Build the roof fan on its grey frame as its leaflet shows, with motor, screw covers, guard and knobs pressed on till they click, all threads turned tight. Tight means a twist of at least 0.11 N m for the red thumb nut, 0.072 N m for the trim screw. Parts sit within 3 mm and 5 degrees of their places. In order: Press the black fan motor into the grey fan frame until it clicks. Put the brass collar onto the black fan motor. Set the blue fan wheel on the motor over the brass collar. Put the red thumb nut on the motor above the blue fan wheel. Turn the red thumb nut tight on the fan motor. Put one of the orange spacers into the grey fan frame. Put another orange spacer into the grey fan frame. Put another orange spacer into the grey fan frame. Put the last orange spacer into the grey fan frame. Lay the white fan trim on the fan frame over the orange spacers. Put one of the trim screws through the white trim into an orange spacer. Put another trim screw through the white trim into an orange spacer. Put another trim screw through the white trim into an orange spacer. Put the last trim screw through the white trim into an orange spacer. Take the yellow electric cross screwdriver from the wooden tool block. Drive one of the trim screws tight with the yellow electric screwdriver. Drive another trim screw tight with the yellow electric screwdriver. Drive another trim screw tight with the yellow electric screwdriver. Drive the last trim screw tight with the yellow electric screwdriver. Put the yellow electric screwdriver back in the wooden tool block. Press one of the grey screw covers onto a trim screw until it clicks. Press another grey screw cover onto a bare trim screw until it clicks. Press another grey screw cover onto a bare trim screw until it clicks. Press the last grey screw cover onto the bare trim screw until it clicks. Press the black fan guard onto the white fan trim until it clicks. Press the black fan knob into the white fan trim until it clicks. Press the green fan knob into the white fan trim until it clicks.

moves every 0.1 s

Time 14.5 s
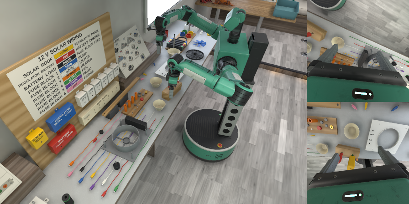C545 R514710608500600500524500597110e568669683 L531714490499600500477500403110e610674442

R502499501 L502499501
hold
R501499501 L501500500
L501502499501500500500
L501504499502500500500
L502506499503499500500
L501508499504499500500
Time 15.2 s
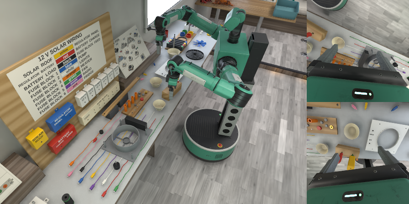C545 R514710608500600500524500597110e568669683 L531716490500600503477503403110e610677441

L501510500505500500500
L500512501506500500500e497521495
L499514503507501500500e496525494
L498516505507501499500e493526495
L497517508507502499500e490528496
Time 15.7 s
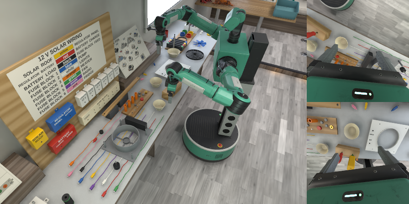C545 R514710608500600500524500597110e568668683 L530723490501599514477514404110e609688438

L496518512508503499500e488530497
L495518515508504500500e486532498
L493519519508504500500e482532500
L492518524508506500500e478530502
L491517529507507499500
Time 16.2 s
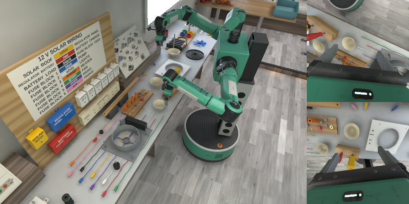C545 R514710608500600500524500597110e568669683 L526734499503596529470528409110e602702437

L490514533506508500500e470529507
Re499500498 L489513536506509500500e468524510
L489510539505510500500e465518512
L490506542504511501500e463514515
L491504544503511501500e461509518
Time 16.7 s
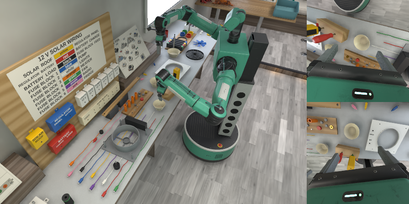C545 R514710608500600500524500597110e568668683 L520740518510593536455537418110e586714443

L492502544501512502500e461504520
L492500544500512503500e462499521
L494498543499512503500e463492522
L496496541497512503500e465487522
L497494538496511504500e466485525
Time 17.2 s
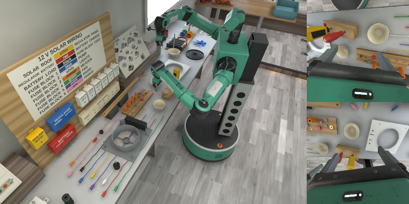C545 R514710608500600500524500597110e568669683 L516741540514594533437534430110e567712454

Re499498499 L497493535495511504500e470482524
L498493532495510504500e473478524
L498492528494509505500e476474524
L498491524493508505500e480473522
L499491520493508505500e483475521
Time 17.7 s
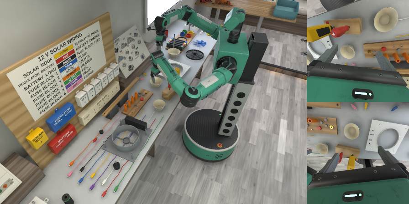C545 R514710608500600500524500597110e568668683 L514737556511597520423521439110e554699466

L499492517493507505500e486475520
L499492514493506505500e489473519
L499492511493504505500e491475518
L499492509494504504500e493478516
L499493507494503504500e495481513
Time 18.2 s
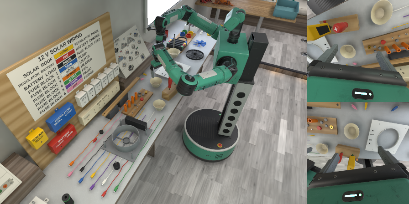C545 R514710608500600500524500597110e568668683 L513734563505600507416508446110e549686474

L499494505495502503500e496483512
L499495503496502503500e497487510
L500496502497502502500e498490507
L501497502e498494506
L501498501499500501500
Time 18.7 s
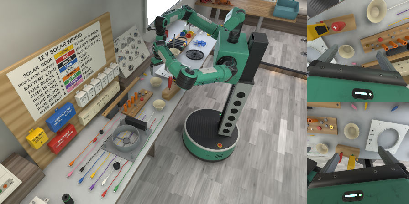C545 R514710608500600500524500597110e568668683 L512732564501600500414501448110e548680478

hold
hold
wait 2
L502498502
hold
L502498501
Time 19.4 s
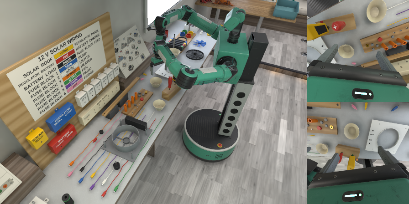C545 R514710608500600500524500597110e568668683 L512731564500600500415500448110e548679479

L502498501
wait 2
R502485501
R502470501
R502458500
R502455500
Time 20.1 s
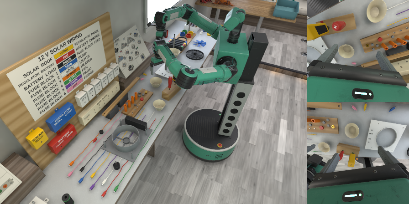C545 R514700608500600500525500597110e569664681 L512731564500600500415500448110e548679479

R501461501
R501472501
R501485501
hold
hold
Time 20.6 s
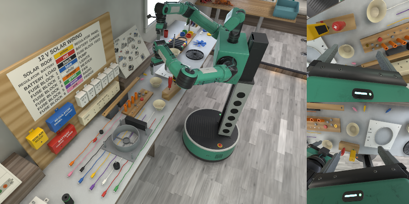C545 R514687608500600500524500597110e571659677 L512731564500600500415500448110e548679479

hold
hold
R502499501
R503499502
hold
hold
R502499501
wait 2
B500498493
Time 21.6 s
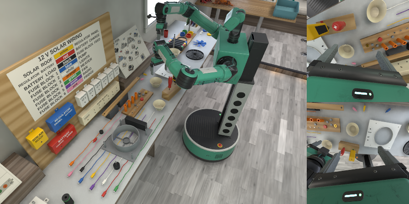C545 R514687609500600500524500597110e571659677 L512731564500600500415500448110e548679479

B501496481
B502492466
B502489452
B502486440
B502484432
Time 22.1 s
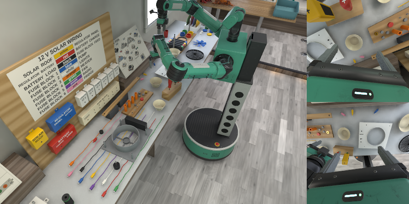C545 R518688633500600500537500593110e584659693 L510731589500600500408500460110e534679499

B503483426
R503498499 B502483424
B502483426
B502484432
B503486440
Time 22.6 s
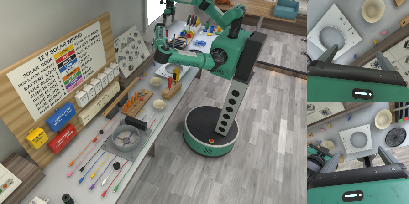C545 R536687676500600500560500580110e615659717 L517731636500600500401500485110e516679543

B502489450
B501492464
B501495479
B501498490
B502498487
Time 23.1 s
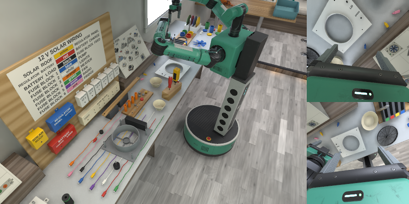C545 R547687694500600500569501572110e630659725 L523731656500600500400500497110e512679564

B504496474
B506493459
B508490447
B509488437
B510487429
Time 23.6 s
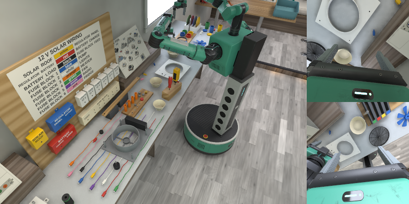C545 R562687716500600500580500561110e649659734 L533731683500600500401500513110e507679594

B510487425
B511487425
B510487428
B509488434
B508490444
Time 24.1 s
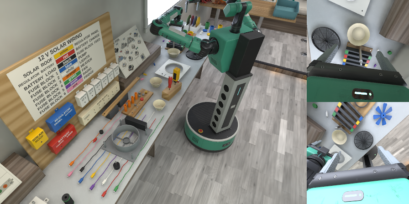C545 R595687747500600500593500538110e684659742 L558731722500600500407500538110e510679642

B507492456
B505495470
B502498485
hold
hold
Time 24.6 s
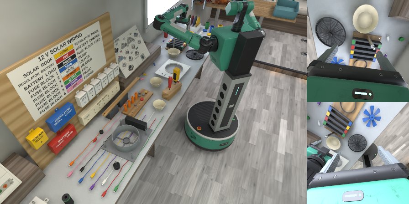C545 R609687756500600500596500529110e697659742 L570731735500600500412500547110e514679660

hold
hold
hold
hold
hold
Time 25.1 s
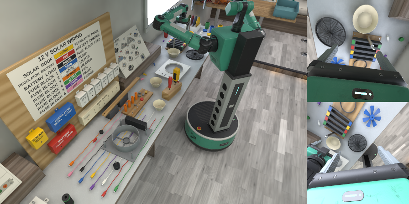C545 R608687756500600500596500529110e696659742 L569731735500600500411500547110e514679660

R508511490500497500493
R515524482500495500483
R522535476500493500500
R526539471500491500489e528516514 L504500501500500500494
R527543468500490500500e527517513 L514506509500501500500
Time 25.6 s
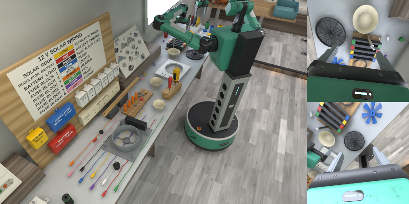C545 R616701746500600500592500538082e706665747 L570731735500600500411500546104e514679660

R526544467499490500490e525519512 L526514519500502500492
R527545468499490500500 L538521528500503500500
R527544469499490500491 L545524534500503500492
R526542469500490500500 L548526536501504500500e533506551
R524539471500491500495 L548526535501504500491e536507549
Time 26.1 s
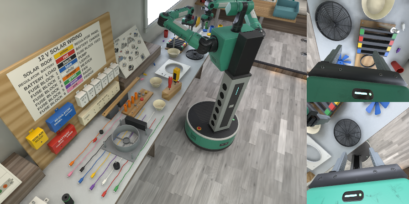C545 R628724730500600500584500554063e718674753 L588742749500600499414500551088e526681680

R519531476499493500500 L548526535501504500500e539509547
R514522482499495500500 L548526535501504500492
R507511491 L547527536501504500500
R503503496 L547527536501503500492
L547526536501503500500e550518537
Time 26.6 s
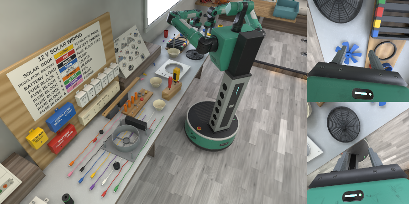C545 R634735723500600500580500561058e721679754 L613757768500600500418500557063e548688703

L547527535501504500493
L543530532501504500500
L536535526
L521534516501501500500
L507529506e513518506
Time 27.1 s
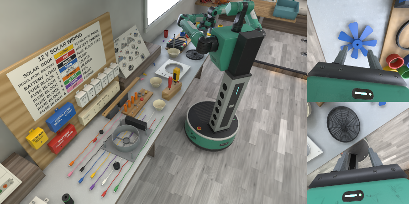C545 R634734723500600500580500561058e721679754 L633773783500600499421500561056e571700716

L499516500e504508502
L499505499
hold
L500498499
hold
hold
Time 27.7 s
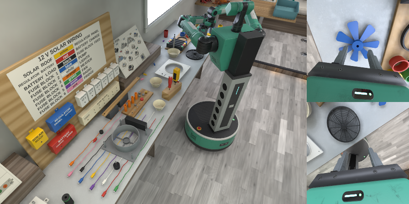C545 R634734723500600500580500561058e721679754 L633778783500600500421500561056e572702716

R499500499 L499499499
R498500499 L498499499
hold
hold
hold
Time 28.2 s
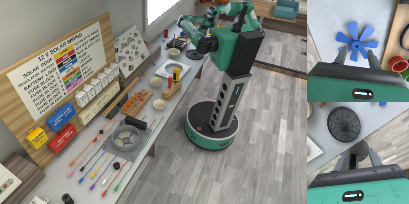C545 R634735723500600500580500561058e720679754 L632778783500600500421500561056e571702716

L502511499
L503522500
L503527500
L502522501
L500513499
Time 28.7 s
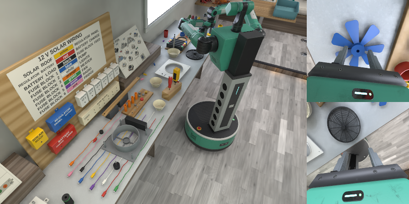C545 R634735723500600500580500561058e720679754 L634789784500600500421500561056e573708717

L500504499
hold
L500499498500501499466
hold
L500499499500500500500
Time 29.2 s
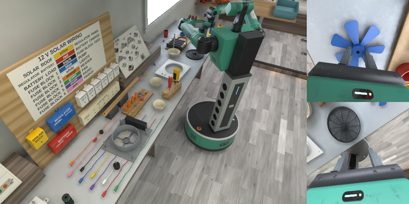C545 R634735723500600500580500561058e720679754 L633789784500600500421500561037e573709717

hold
hold
L500499499500500500490
L500499499500500500490
L500499499500500500490
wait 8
Re500502501 L501483499e500490500
L500464498e498480499
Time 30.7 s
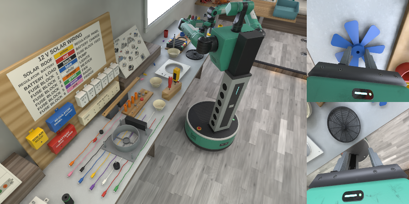C545 R634735723500600500580500561058e720679754 L634787784500600500421500561036e573708717

L496447495e492470496
L491442489500501500500e484470492
L479446477500502500500e470469485
L468458463499503500500e457473477
L460469455499504500500e449478470
